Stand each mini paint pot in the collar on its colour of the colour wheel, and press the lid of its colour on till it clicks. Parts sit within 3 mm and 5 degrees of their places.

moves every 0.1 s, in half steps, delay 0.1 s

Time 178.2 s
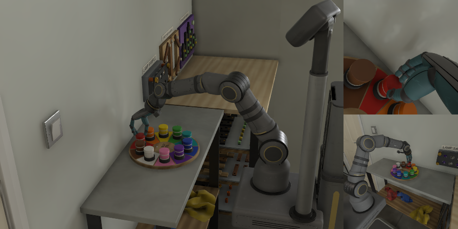C526 R460720661500600500403500525037t513513606i518565607m504560607e548654614

R519430495t500495499i500507499m500514498
R534428490t499498500i500505500m500509498
R555430485t500495500i500507500m500508499
R572434480t500489499i500511499m500512499
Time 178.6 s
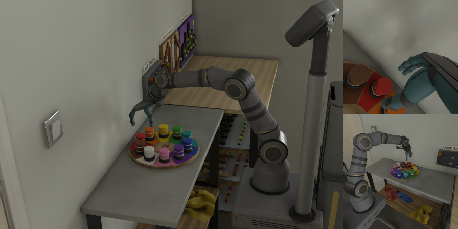C526 R464708660500600500403500525064t513501605i518577606m503578606e553651613

R591442475t500489499i500511499m500511500
R604452472
R608462470m500503500
R601472471
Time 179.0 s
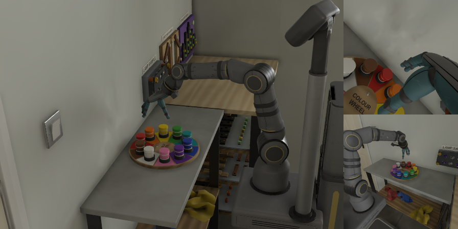C526 R480698655499600500403499525081t513489603i518589604m503589606e569644610

R569484480
R534494490
hold
hold
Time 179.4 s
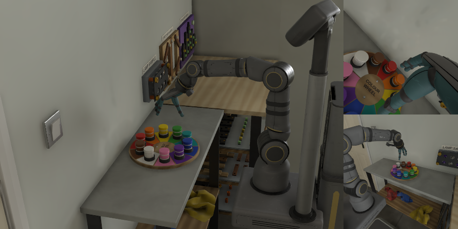C526 R491695652500600500403500525081t513489603i518588605m503590605e584643608

hold
hold
hold
hold
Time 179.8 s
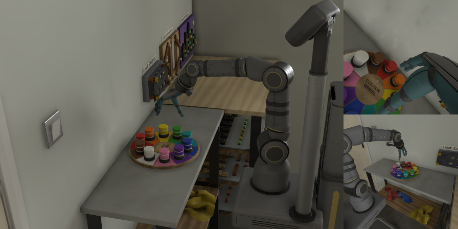C526 R491695652500600500403500525081t513489603i518588605m503590605e584643608

hold
hold
hold
hold
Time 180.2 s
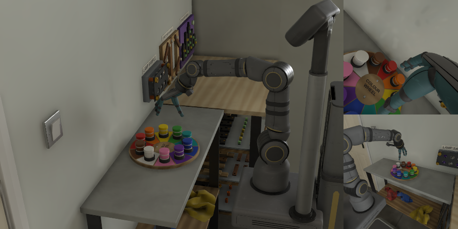C526 R491695652500600500403500525081t513489603i518588605m503590605e584643608

done
